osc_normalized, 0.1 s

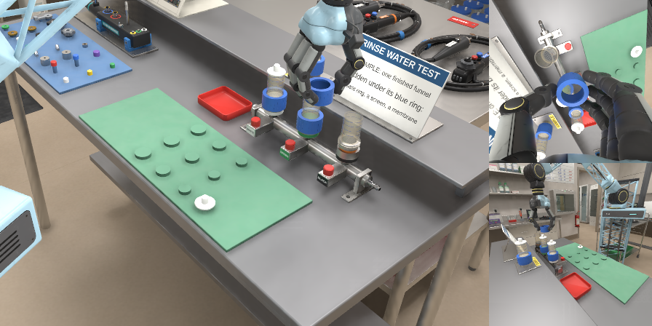R 750 -330 1066, -2 3 -100, -67 74 3, 52, tips 0 -35 176, 30 29 177, 0 39 179, -30 29 178. Camera -231 -595 1626, 73 32 -60, 42 -91 4

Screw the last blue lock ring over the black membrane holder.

[0.005, -0.107, 0.002, -0.007, 0.010, 0.044, 0.51, 0.000, 0.000, 0.000, 0.000, 0.000, 0.000, 0.000, 0.000, 0.000, 0.000, 0.000, 0.000]
